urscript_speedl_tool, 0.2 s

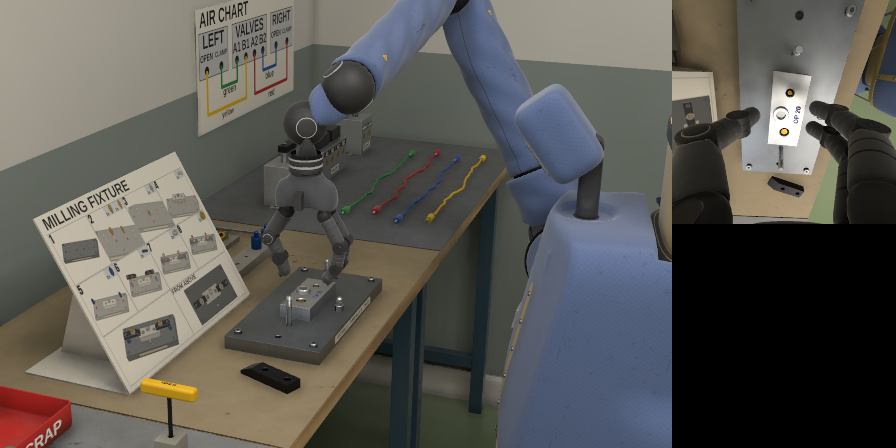R -40 674 1699, 2 100 -1, 96 -2 -29, 63, tips 0 -43 176, 15 42 178, -15 42 178. Base. Camera 766, 1 33 94, 100 -2 0

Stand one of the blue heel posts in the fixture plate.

speedl(in_tool([0.185, -0.116, -0.075, 0.00, -0.02, 0.03]), a=5)
rq_move(149)
set_thumb([0.000, 0.000, 0.000])
set_index([0.000, 0.000, 0.000])
set_middle([0.000, 0.000, 0.000])
set_base([0.000, 0.000, 0.00])
